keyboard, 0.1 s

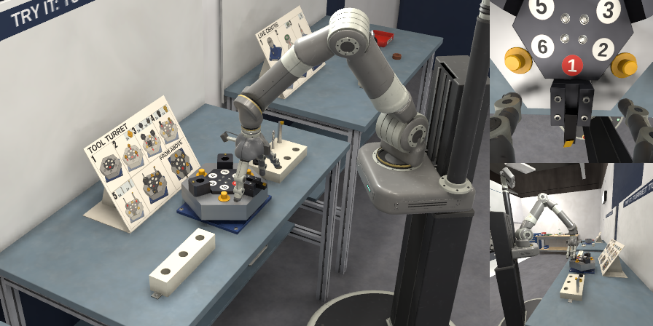R 26 1203 1827, 1 100 3, 50 -3 87, 135, tips 0 -81 180, 30 120 161, 0 77 182, -30 118 162. Base. Camera 2133, 0 53 85, 100 -1 0

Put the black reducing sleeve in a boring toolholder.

> z17 index 0 2 -1 middle 0 3 0 ring 0 2 -1
